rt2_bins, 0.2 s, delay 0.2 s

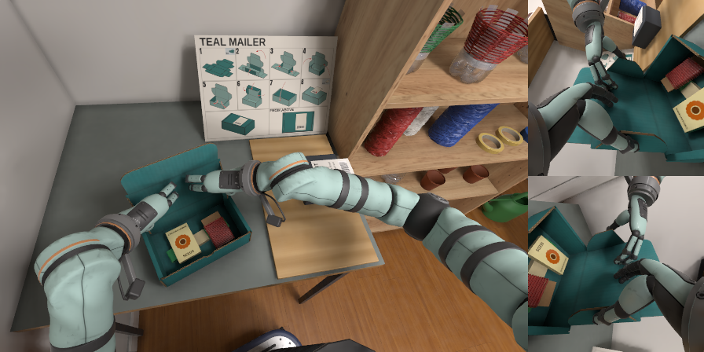R 525 5 164, 52 9 -85, 28 92 28, 69, tips 13 -2 105, 18 79 106, 3 79 105. L 515 118 164, 53 -3 -85, -40 87 -28, 72, tips 11 6 103, 18 -79 105, 3 -80 105. Base. Camera 230 78 654, 47 -32 -82, -43 -90 11

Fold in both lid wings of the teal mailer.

0 129 118 129 126 122 143 93 128 137 128 128 123 129 128 125 128 128 138 130 131 121 113 37 128 126 128 128 128 128 128 129 128 128 128 128
